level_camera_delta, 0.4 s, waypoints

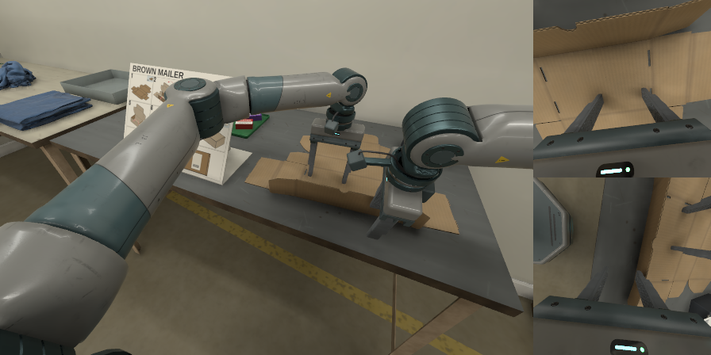R 241 386 329, 9 96 27, 33 -29 90, 64. L 184 422 532, 0 100 0, -94 0 34, 90. Base. Head 20 39. Camera 437, 0 63 78, 100 0 0

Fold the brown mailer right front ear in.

R582512475499500500500 L500512500499500500501 B500500500
